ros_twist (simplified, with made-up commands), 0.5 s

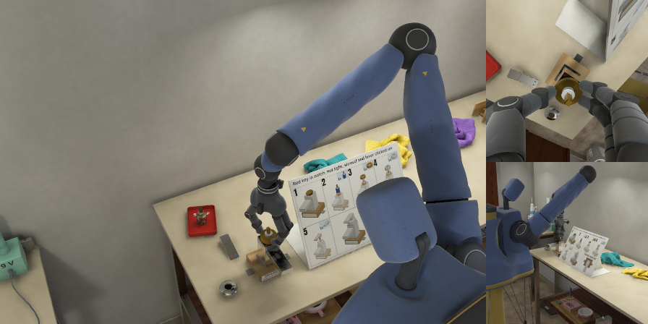R 541 -14 151, -1 -1 -100, -93 -38 1, 38, tips 0 -30 175, 15 30 177, -15 31 177. Camera -303 623 1316, 64 -42 -64, -56 -83 -2

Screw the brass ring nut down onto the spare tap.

twist: {linear: {x: -0.002, y: -0.002, z: -0.002}, angular: {x: -0.01, y: -0.01, z: -1.83}}
gripper: {position: 0.024}
thumb: {thumb_x: 0.000, thumb_y: 0.000, thumb_z: 0.000}
index: {index_x: 0.000, index_y: 0.000, index_z: 0.000}
middle: {middle_x: 0.000, middle_y: 0.000, middle_z: 0.000}
